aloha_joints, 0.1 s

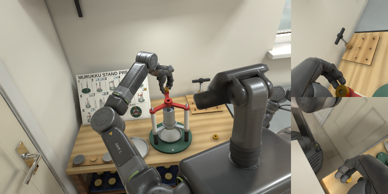R joints 68 100 -71 125 126 -71 -85, 262 -337 58, 0 0 -100, -18 98 0, 44, tips 15 17 124, 23 76 125, 6 76 125, -10 40 66, -21 39 59. L joints 104 12 -69 69 88 -76 -1, 584 -48 250, 0 1 -100, -52 85 1, 29, tips 16 -25 124, 25 -69 125, 6 -69 125, -9 -41 57, -22 -41 52. Torso joints 199. Base. Camera -173 287 794, 78 -23 -58, -36 -93 -11
[1.811, 0.210, -1.207, 1.199, 1.532, -1.326, -0.021, 0.30, 0.016, -0.025, 0.124, 0.025, -0.069, 0.125, 0.006, -0.069, 0.125, -0.009, -0.041, 0.057, -0.022, -0.041, 0.052, 1.182, 1.748, -1.242, 2.183, 2.195, -1.238, -1.478, 0.46, 0.015, 0.017, 0.124, 0.023, 0.076, 0.125, 0.006, 0.076, 0.125, -0.010, 0.040, 0.066, -0.021, 0.039, 0.059, 0.199, 0.000, 0.000, 0.000]

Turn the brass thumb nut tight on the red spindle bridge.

[1.871, 0.219, -1.313, 1.345, 1.305, -1.348, 0.584, 0.30, 0.015, -0.026, 0.124, 0.024, -0.068, 0.125, 0.006, -0.068, 0.125, -0.010, -0.040, 0.063, -0.021, -0.040, 0.057, 1.181, 1.746, -1.244, 2.180, 2.195, -1.238, -1.480, 0.46, 0.015, 0.017, 0.124, 0.024, 0.076, 0.125, 0.006, 0.076, 0.125, -0.010, 0.040, 0.066, -0.021, 0.039, 0.059, 0.199, 0.000, 0.000, 0.000]
